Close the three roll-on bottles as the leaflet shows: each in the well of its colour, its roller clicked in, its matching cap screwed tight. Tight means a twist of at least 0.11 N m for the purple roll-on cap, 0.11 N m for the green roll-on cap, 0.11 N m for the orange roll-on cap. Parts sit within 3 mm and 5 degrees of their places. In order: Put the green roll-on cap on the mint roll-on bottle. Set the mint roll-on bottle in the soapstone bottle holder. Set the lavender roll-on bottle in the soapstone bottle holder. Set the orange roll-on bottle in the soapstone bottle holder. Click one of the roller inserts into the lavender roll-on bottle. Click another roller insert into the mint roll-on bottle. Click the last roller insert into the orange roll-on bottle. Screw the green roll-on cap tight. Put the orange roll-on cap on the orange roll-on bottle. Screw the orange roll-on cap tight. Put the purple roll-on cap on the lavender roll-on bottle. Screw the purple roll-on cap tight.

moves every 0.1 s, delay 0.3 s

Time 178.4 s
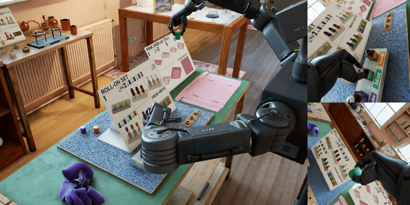C531 R527592552500600500401500512018t513523605i520555605m505554605r491536547l482535542e619574550 L502677477500600500526500404004t512474604i514453605m506462553r491464547l482465543e505613382

hold
L502498499t502485496i501515494
L501500499t502491498i500509497
L501501499
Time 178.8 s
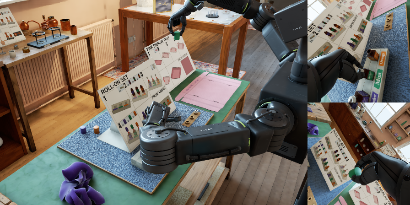C531 R526592552501600500401500512018t513523605i520555605m505554605r491536547l482535542e620574550 L502676477500600500526500404004t512474604i515453605m506462553r491464547l482465543e505612382

hold
hold
hold
hold
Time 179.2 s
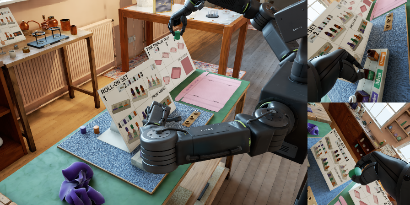C531 R526592552500600501401500512018t513523605i520555605m505554605r491536547l482535542e620574550 L502675477500600500526500404005t512475604i513452605m506462553r491464547l482465543e505612382

Lt501495499i501505499
Lt500501500i500499500
hold
Lt500502500i499498500
Lt500502500i499498500
Lt500502500
hold
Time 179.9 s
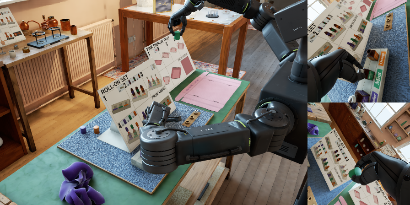C531 R526592552500600500401500512018t513523605i520555605m505554605r491536547l482535542e620574550 L502676477500600500526500404007t512476605i513450606m506462553r491464547l482465543e505612381

Lt501500500
Lt500498500
Lt500497500
L501495500t500503500i500493500m500500502r500500501l500500501
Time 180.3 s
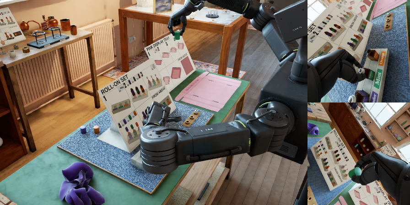C531 R526592552500600500401500512018t513523605i520555605m505554605r491536547l482535542e620574550 L502676477500600500526500404010t511478604i513448606m506462553r491464547l482465543e505612381

L501489500m500500503r500503503l501502502
L503481502t501504500m500500504r500501504l500502504
L506475505500501500500m500501506r500502504l500501503
L513477515500502500500m500501506r500500505l500500502
L521485528500503500500m500501504l500499503e494490530
